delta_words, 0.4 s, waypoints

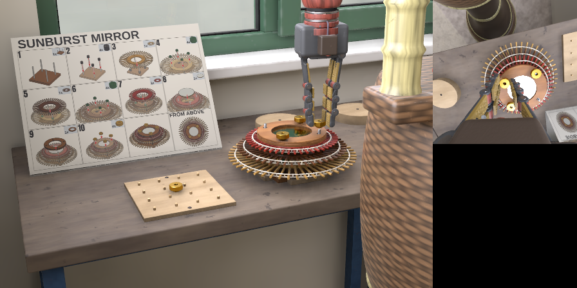R 192 353 1150, 0 100 0, -99 0 -17, 23. Camera 474, -1 33 94, 100 3 0

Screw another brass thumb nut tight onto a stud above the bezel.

R down 10 close 6
